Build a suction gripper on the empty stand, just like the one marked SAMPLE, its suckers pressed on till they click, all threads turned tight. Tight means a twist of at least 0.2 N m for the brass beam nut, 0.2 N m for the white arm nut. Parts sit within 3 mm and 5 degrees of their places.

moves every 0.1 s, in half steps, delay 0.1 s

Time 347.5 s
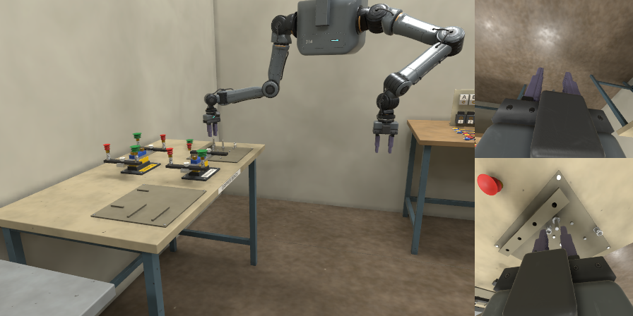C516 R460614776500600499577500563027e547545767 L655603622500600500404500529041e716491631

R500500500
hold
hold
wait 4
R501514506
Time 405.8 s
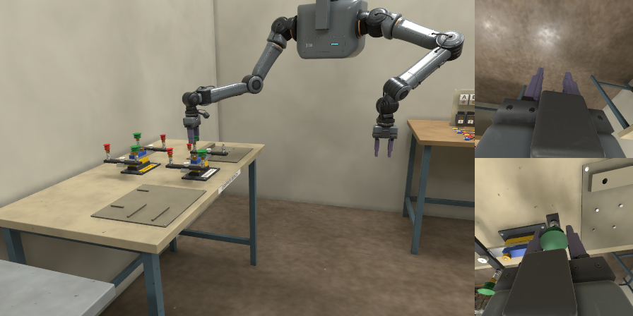C516 R442604698501600500532500595048e520536741 L655607622500600500404500529041e716495631

hold
hold
R499488502
R500470500
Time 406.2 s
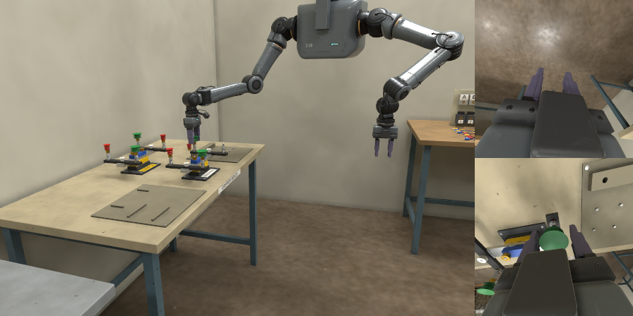C516 R442604698501600500532500595061e520536741 L655607622500600500404500529041e716495631

R499452502
R497438508
R492438526500500500491
R488450550
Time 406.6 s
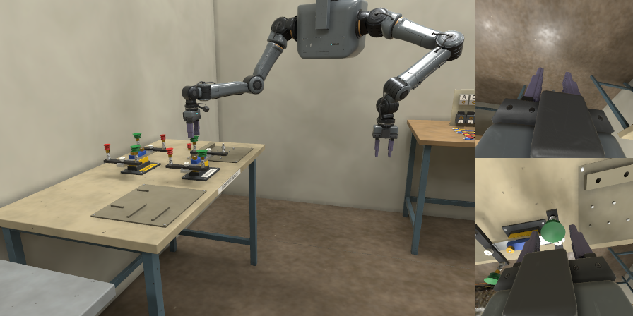C516 R441591701501600499532500595061e522537741 L655607622500600500404500529041e716495631

R484470574
R479490589
R476506597
R476516597
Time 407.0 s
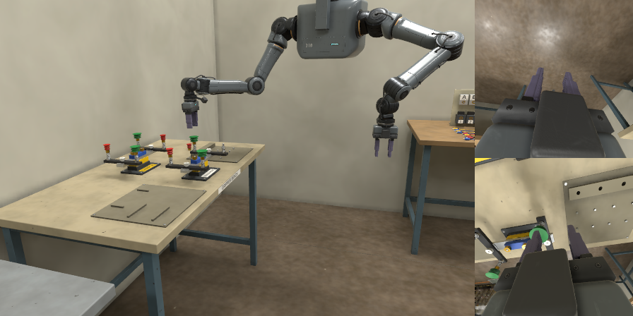C516 R438587716501600499532500595052e522539747 L655607622500600500404500529041e716495631

R479522596
R479526596
R477528595
R478528594501500503500
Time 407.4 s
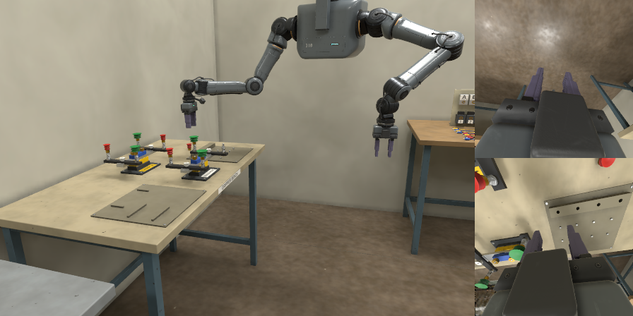C516 R433592738501600499532500595052e521539755 L655607622500600500404500529041e716495631

R478528594
R478530594e477486545
R477526593
R479524589
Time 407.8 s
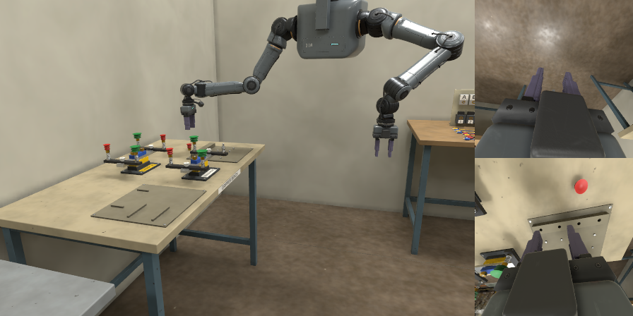C516 R429599759500600499532500595052e517537764 L655607622500600500404500529041e716495631

R484524578
R485520565
R488514547
R491508532
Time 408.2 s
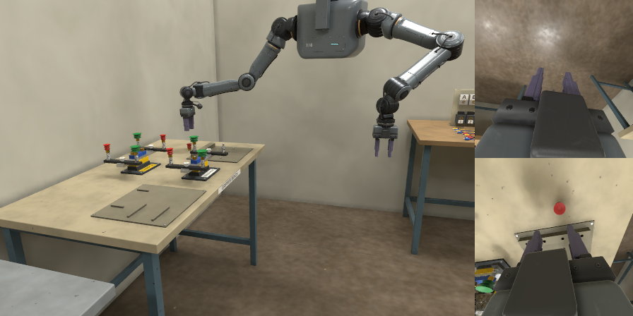C516 R425603775500600499532500595052e512533772 L655607622500600500404500529041e716495631

R495506518
hold
R502500501
hold
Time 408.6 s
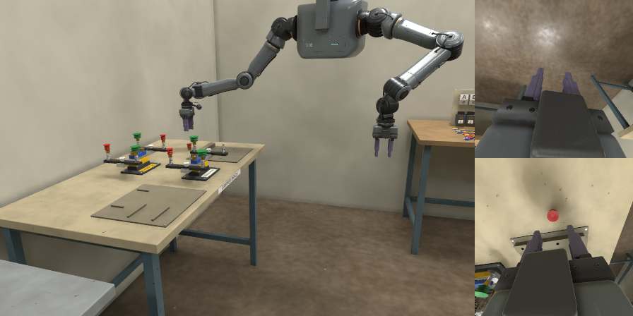C516 R424604778500600500532500595052e512533773 L655607622500600500404500529041e716495631

hold
R500506500 L500504500
R500518500e500518500 L500516500e500518500
R500532500e500538500 L500534500e500536500
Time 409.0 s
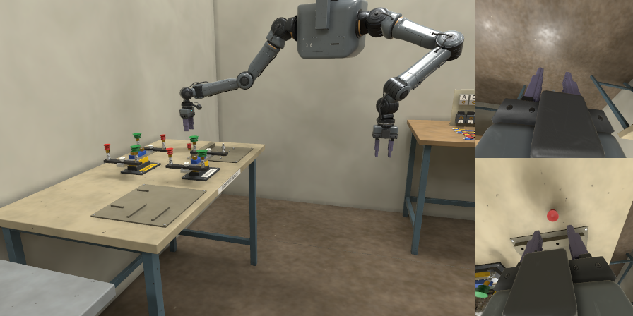C516 R424605778500600500532500595052e512534773 L655608622500600500404500529041e715496631

R500546500e500546500 L499546502e500546500
R500552500e499542502 L500552500e497548501
R500548500e499540502 L500550500e497546501
R500542500e500540500 L500542500e500542500
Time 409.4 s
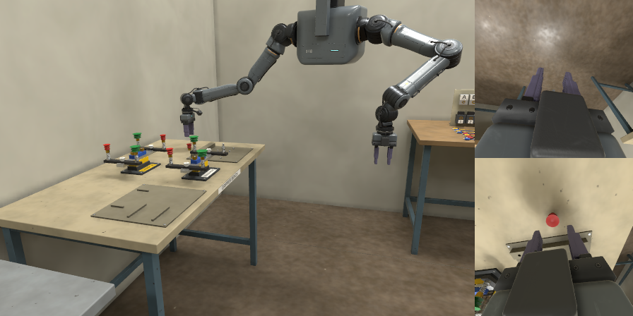C516 R425616778500600500532500595052e511543773 L655619622500600500404500529041e715507631

R500538500e501542498 L500536500e502538501
R500526500e504542498 L500526500e504532501
R500510500
hold
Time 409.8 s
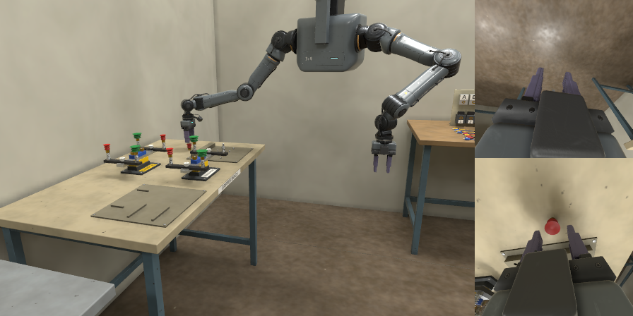C516 R425622778500600500532500595052e512551773 L655626622500600500404500529041e716513631

hold
hold
hold
R494516498
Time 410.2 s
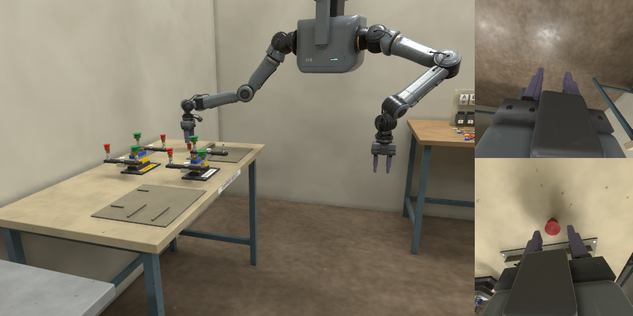C516 R425622778500600500532500595052e512551773 L655625622500600500404500529041e716513631

R489530498502500501500
R493536500
R498538499
R501532498
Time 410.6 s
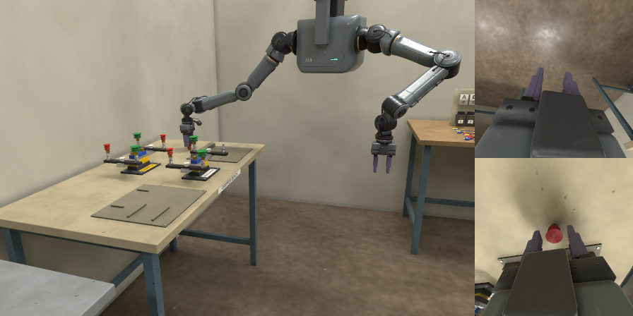C516 R423630778500600500532500595052e508548774 L655625622500600500404500529041e716513631

R500520500
R499510502
hold
R500500500
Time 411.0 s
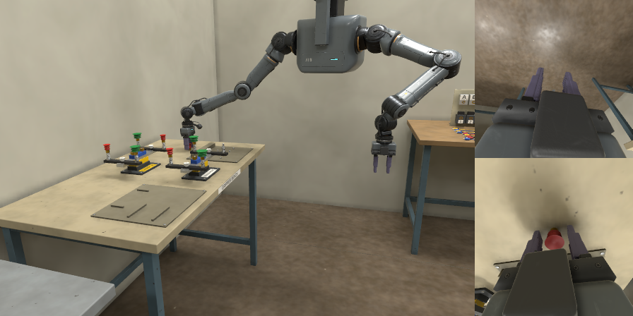C516 R423633778500600500532500595052e507547774 L655625622500600500404500529041e716513631

R500500500500500500468
hold
hold
hold
hold
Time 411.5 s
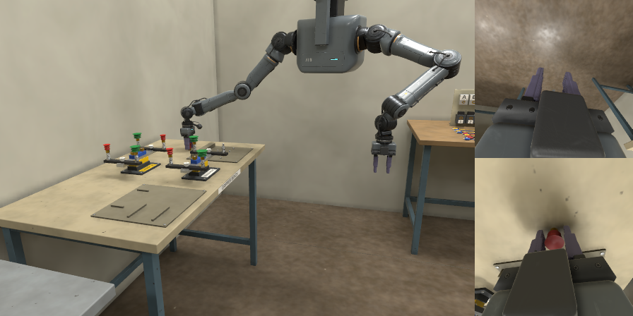C516 R423633778500600500532500595032e507547774 L655625622500600500404500529041e716513631

hold
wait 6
R500496500 L500496500
R500486500e499486502 L500486500e500486500
R500474500e497468501 L500472500e500472500
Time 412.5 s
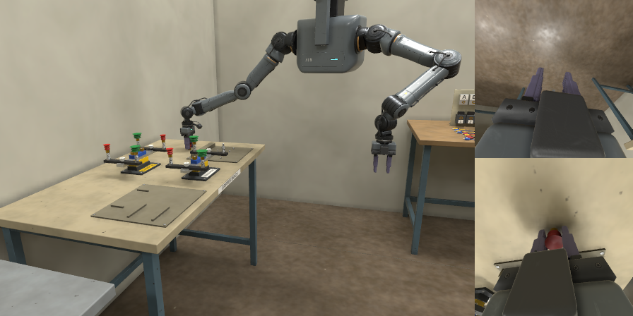C516 R423631778500600500532500595032e507546774 L655624622500600500404500529041e716512631

R500460500e500460500 L500460500e500460500
R501450498e504462501 L500452500e501454498
R500448500e504462501 L500448500e503454499
R500456500e501462498 L500454500e502458501
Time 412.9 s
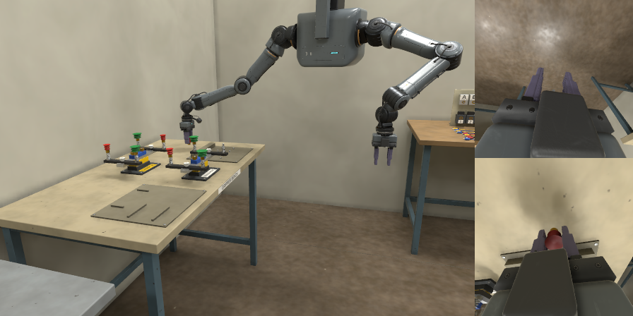C516 R423621778500600500532500595032e508538774 L655614622500600500404500529041e716502631

R500460500e500460500 L500462500e500460500
R501462498e500460500 L500464500e498460499
R500462500e500458500 L499462502e500462500
R500460500e500458500 L499460502e500460500
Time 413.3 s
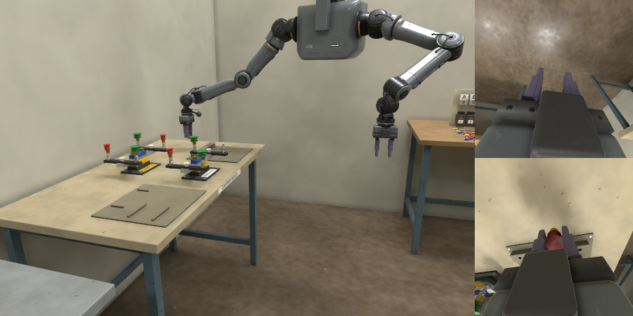C516 R423612778500600500532500595032e508529774 L655605622500600500404500529041e716493631

R500458500e500458500 L500458500e500458500
R500458500e500458500 L498458499e500458500
R500462500e498458499 L500462500e500460500
R500470500e494454501 L500472500e497466501
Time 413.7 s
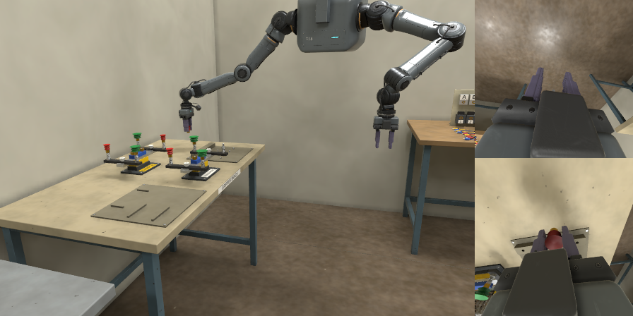C516 R423603778500600500532500595032e508519774 L655596622500600500404500529041e716484631

R500484500e494468501 L500484500e497478501
hold
hold
hold
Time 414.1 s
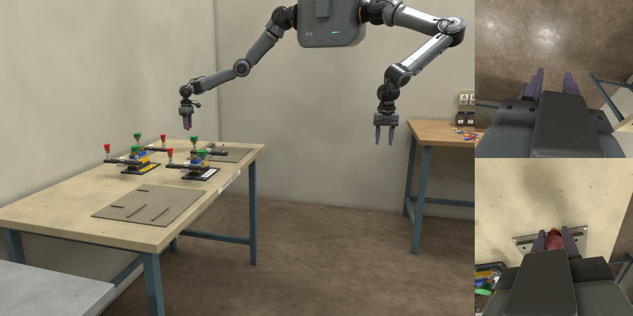C516 R423601778500600500532500595032e507515774 L655594622500600500404500529041e715482631

hold
R500498500
R504498493
R512498482
R524500463
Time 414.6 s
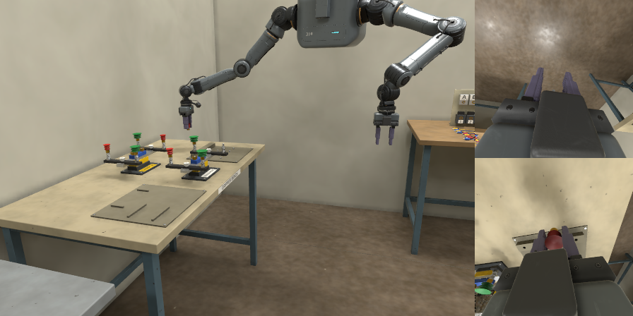C516 R424601777500600500532500595032e509517773 L655594622500600500404500529041e715482631

R533498447
R544498431
R552498419
R555498414
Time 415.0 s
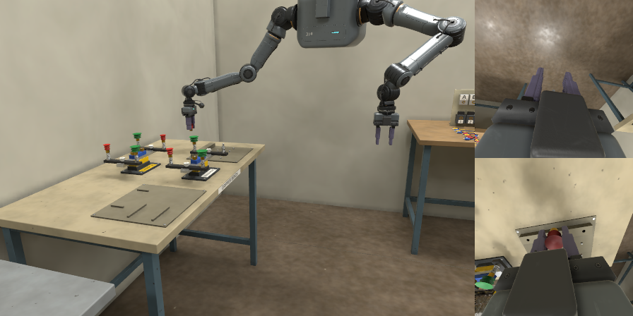C516 R432601764499600501532500595032e521526767 L655594622500600500404500529041e715482631

R555496411
R553496413 L500500500
R555496414
R553496413
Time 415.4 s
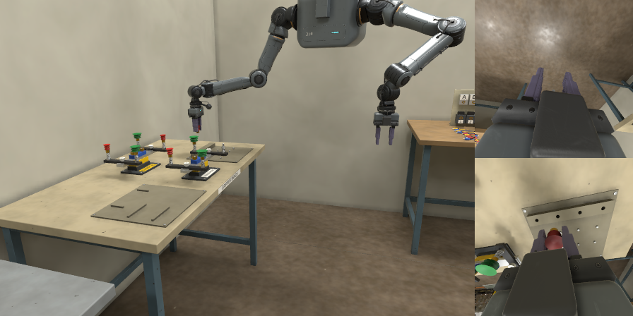C516 R444600745499600500532500595032e532532760 L655594622500600500404500529041e716482631

R553496413
R555496414
R556498412
R555498411
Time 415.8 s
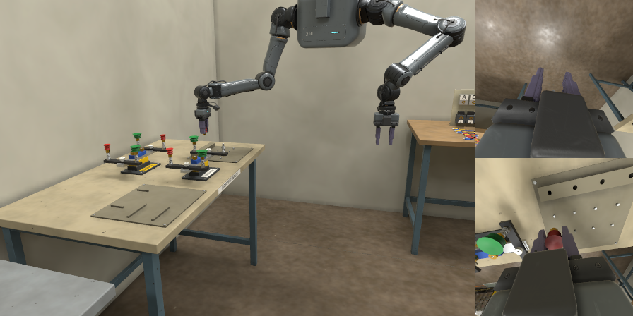C516 R456599725500600500532500595032e541534755 L655594622500600500404500529041e716482631

R553496413
R555496414
R555496414
R551496416
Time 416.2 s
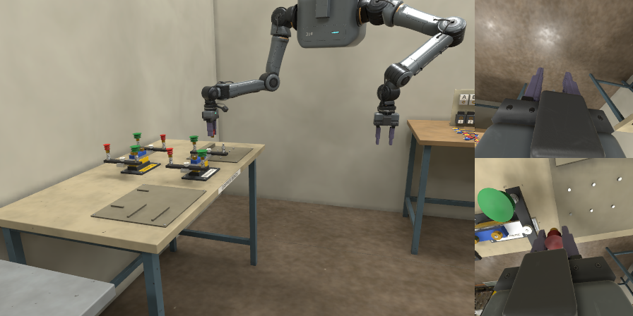C516 R468598706500600500532500595032e545535752 L655594622500600500404500529041e716482631

R548496421
R542496434
R534498446
R523498462
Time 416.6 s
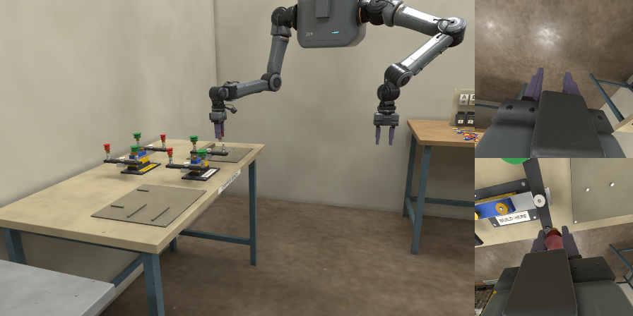C516 R477597690500600500532500595032e546535748 L655594622500600500404500529041e716481631

R514498476
R507498490
hold
R500500500
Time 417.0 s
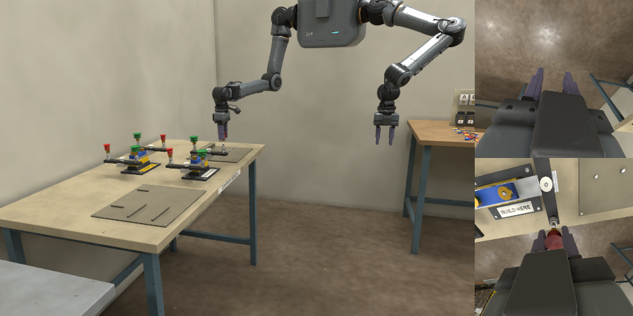C516 R480597685500600500532500595032e546535747 L655594622500600500404500529041e716481631

hold
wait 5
R500502500
R499506502
R497510501
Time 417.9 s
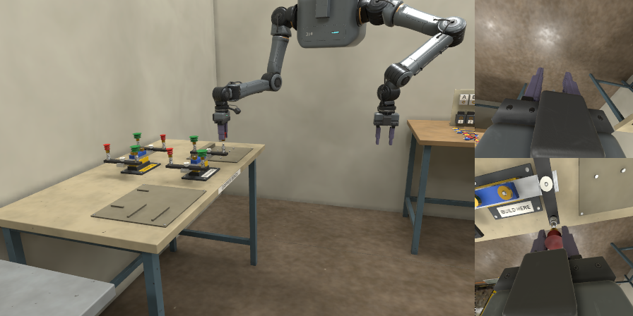C516 R480598685500600500532500595032e546534747 L655594622500600500404500529041e716481631

R497512501
R500512500
R500510500
R500510500
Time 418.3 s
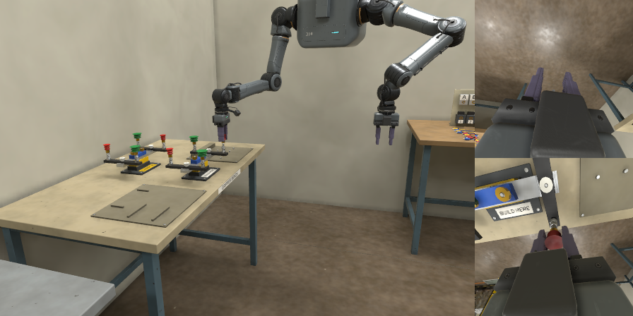C516 R480600685500600500532500595032e545534746 L655594622500600500404500529041e716481631

R500510500
R500510500
R500510500
R500510500
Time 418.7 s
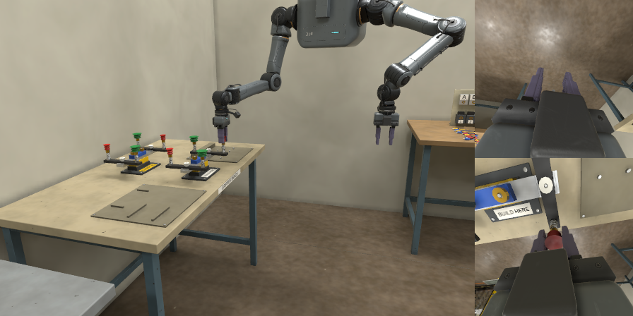C516 R480603685500600500532500595032e545534746 L655594622500600500404500529041e716481631

R500510500
hold
hold
R502506501
R502510501
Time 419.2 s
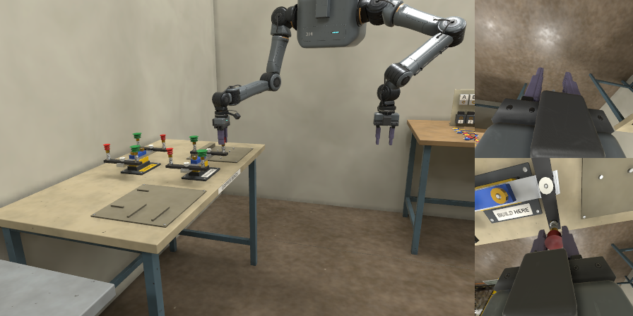C516 R480604685500600500532500595032e545534746 L655594622500600500404500529041e716481631

R502512501
R502516501
R502518501
hold
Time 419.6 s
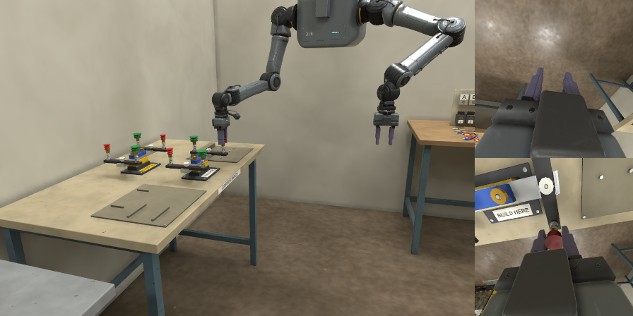C516 R479604685500600500532500595032e544534746 L655594622500600500404500529041e716481631

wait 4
R504512501
R504508501
R504504501
R504500501
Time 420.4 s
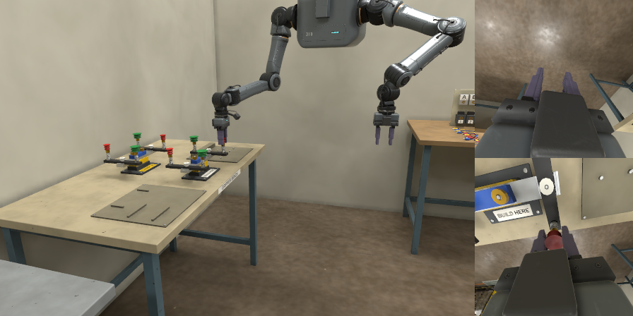C516 R479604685499600500532500595032e545534746 L655594622500600500404500529041e716482631

hold
R502500501
hold
hold
R500500500500500500513
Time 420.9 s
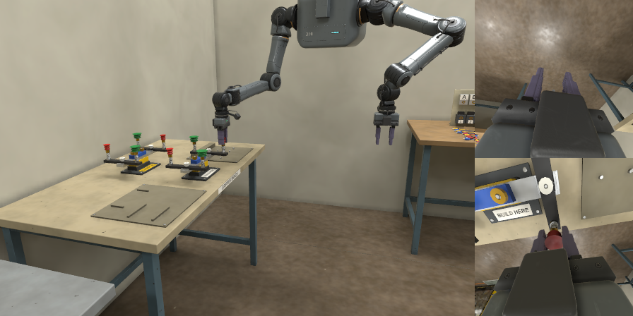C516 R480604685499600500532500595032e545534746 L655594622500600500404500529041e716481631

hold
hold
hold
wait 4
R500498500
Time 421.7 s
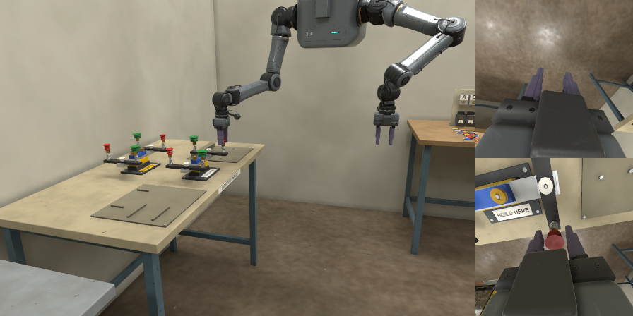C516 R480604685500600500532500595045e545534746 L655594622500600500404500529041e716481631

R500482500
R502462501
R502446504
R507440512500500500540
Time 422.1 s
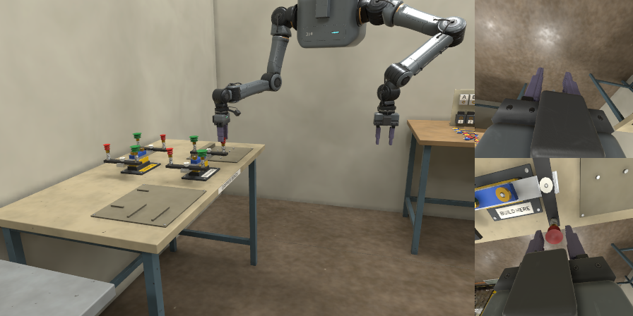C516 R480595686499600500532500595045e546535747 L655594622500600500404500529041e716481631

R516444530500500500540
R528456552501500498540
R539474572501500498540
R542490581500500500540e566510545
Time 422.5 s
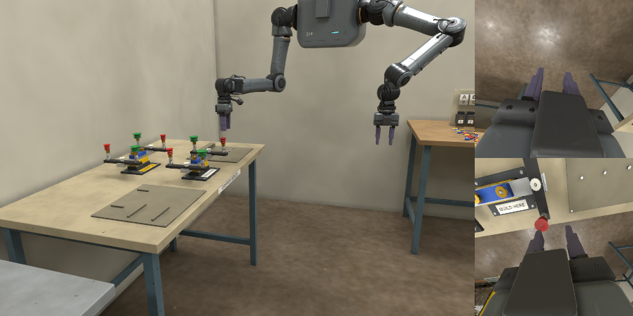C516 R485586696499600500532500595052e555537754 L655594622500600500404500529041e716481631

R544498585501500498540
R540500580501500498528
R533500566
R526498551
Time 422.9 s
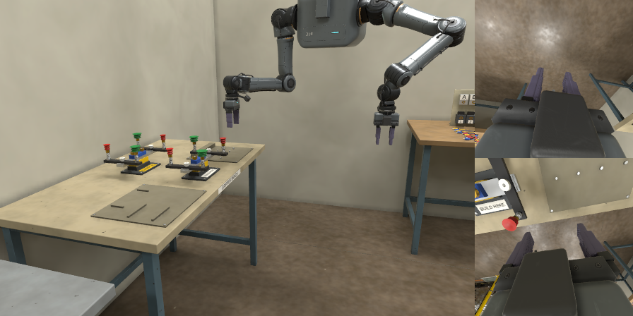C516 R494586713500600500532500595094e570537762 L655594622500600500404500529041e716481631

R518498534
R512500522
R507500512
hold
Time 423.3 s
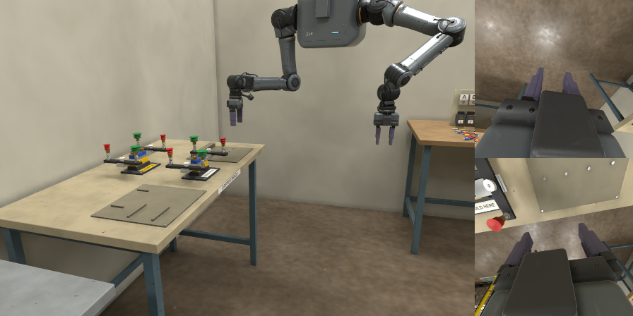C516 R498586718500600500532500595094e575537764 L655594622500600500404500529041e716481631

hold
hold
hold
hold
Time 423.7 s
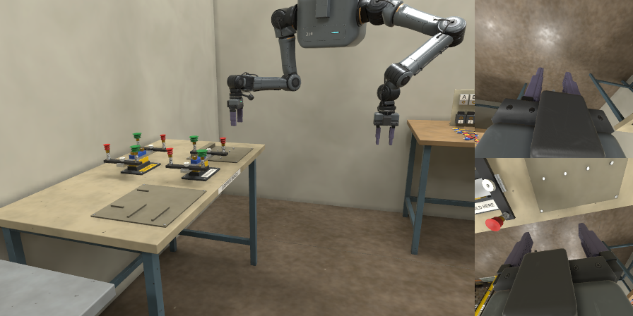C516 R498586718500600500532500595094e575537765 L655594622500600500404500529041e716481631

hold
hold
hold
hold
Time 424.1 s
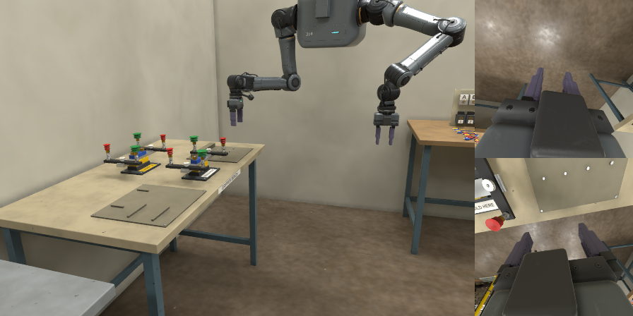C516 R498586718500600500532500595094e575537765 L655594622500600500404500529041e716481631

done
